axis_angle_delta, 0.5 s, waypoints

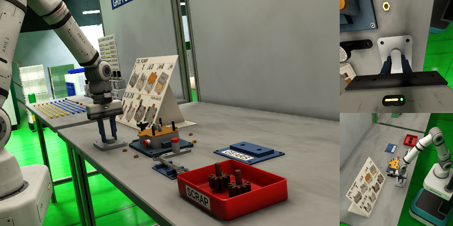R 355 328 27, 0 0 -100, -97 -26 0, 26. Camera 355 -971 301, 16 97 -17, 97 -18 -13

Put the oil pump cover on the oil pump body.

position: 1.0 -0.9 6.3; gripper: 0.0
